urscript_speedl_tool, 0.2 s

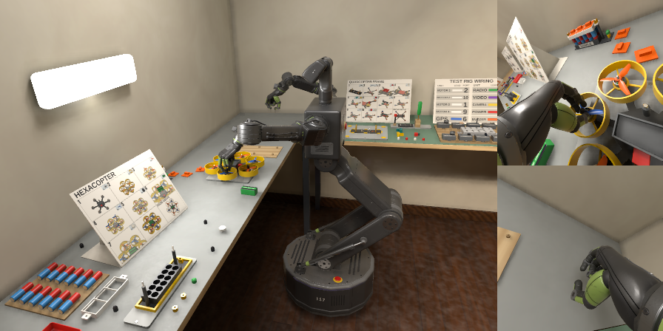R 111 580 2210, -1 100 0, -78 -1 63, 11, tips 17 29 106, 18 65 108, 6 44 74, -10 40 66, -21 39 59. L -162 707 1622, -5 100 -2, 89 5 44, 10, tips 19 -35 124, 24 -62 125, 6 -58 124, -10 -43 56, -22 -42 51. Base. Camera 1590, -3 39 92, 100 8 0

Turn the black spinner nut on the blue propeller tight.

speedl(in_tool([-0.001, 0.004, 0.002, 0.00, 0.00, 0.00]), a=5) # right
rq_move(227) # right
set_thumb([0.000, 0.000, 0.000]) # right
set_index([0.000, 0.000, 0.000]) # right
set_middle([0.000, 0.000, 0.000]) # right
set_ring([0.000, 0.000, 0.000]) # right
set_little([0.000, 0.000, 0.000]) # right
speedl(in_tool([0.009, 0.003, 0.002, 0.02, -0.13, -2.07]), a=5) # left
rq_move(232) # left
set_thumb([0.000, 0.000, 0.000]) # left
set_index([0.000, 0.000, 0.000]) # left
set_middle([0.000, 0.000, 0.000]) # left
set_ring([0.000, 0.000, 0.000]) # left
set_little([0.000, 0.000, 0.000]) # left
set_base([0.000, 0.000, 0.00])
